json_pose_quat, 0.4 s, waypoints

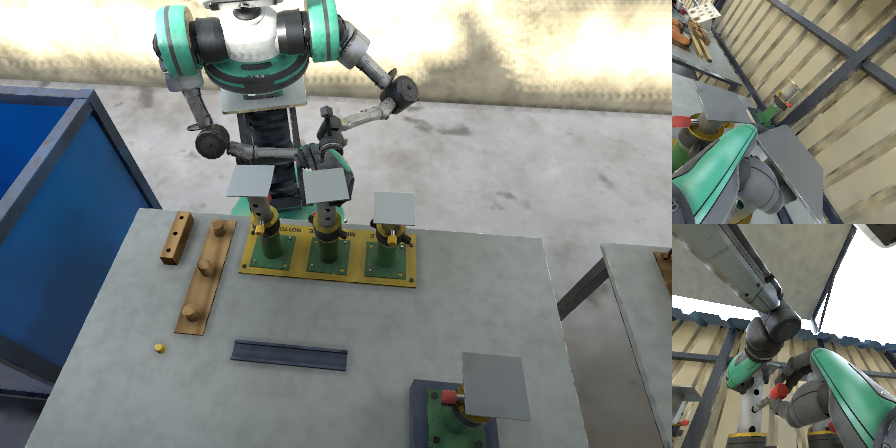R 427 136 226, 99 8 8, -5 -35 93, 14, tips 16 33 125, 24 63 125, 6 59 125, -10 43 56, -22 42 51. L 580 131 303, 76 -64 -14, -64 -77 1, 34, tips 15 -22 124, 24 -70 125, 6 -72 125, -10 -43 56, -22 -41 51. Base. Camera 1219 67 1074, -58 8 -81, 16 99 -1
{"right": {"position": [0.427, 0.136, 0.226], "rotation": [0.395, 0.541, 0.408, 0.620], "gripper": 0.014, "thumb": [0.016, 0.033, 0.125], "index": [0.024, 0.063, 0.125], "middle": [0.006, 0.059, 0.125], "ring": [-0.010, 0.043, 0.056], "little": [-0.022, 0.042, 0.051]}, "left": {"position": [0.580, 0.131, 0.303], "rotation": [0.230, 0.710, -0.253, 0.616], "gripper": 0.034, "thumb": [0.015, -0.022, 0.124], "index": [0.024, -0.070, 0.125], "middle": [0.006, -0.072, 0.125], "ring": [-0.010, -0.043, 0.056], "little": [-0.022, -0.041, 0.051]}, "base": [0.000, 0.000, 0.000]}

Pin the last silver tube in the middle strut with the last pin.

{"right": {"position": [0.437, 0.137, 0.226], "rotation": [0.396, 0.540, 0.407, 0.621], "gripper": 0.000, "thumb": [0.017, 0.047, 0.121], "index": [0.023, 0.055, 0.124], "middle": [0.006, 0.053, 0.123], "little": [-0.021, 0.041, 0.051]}, "left": {"position": [0.579, 0.130, 0.306], "rotation": [0.227, 0.709, -0.256, 0.617], "gripper": 0.020, "thumb": [0.022, -0.060, 0.109], "index": [0.021, -0.052, 0.120], "middle": [0.005, -0.053, 0.118], "ring": [-0.011, -0.043, 0.055], "little": [-0.021, -0.041, 0.051]}}
